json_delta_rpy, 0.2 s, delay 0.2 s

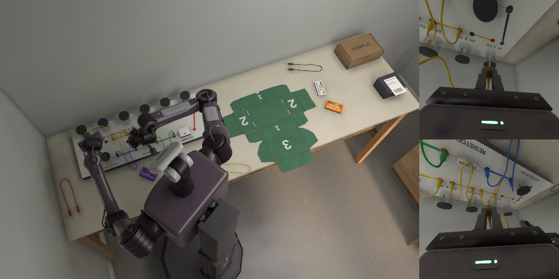R 526 -131 1044, 64 0 -77, -1 100 0, 11. L 681 7 1045, 62 -16 -77, 26 97 0, 11. Base. Camera -280 270 2612, 28 -36 -89, -79 -62 0

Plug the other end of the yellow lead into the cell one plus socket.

{"right": {"position": {"x": 12.1, "y": 0.1, "z": -7.0}, "grip": 0.00}, "left": {"position": {"x": 12.1, "y": -1.0, "z": -7.6}, "grip": 0.00}}
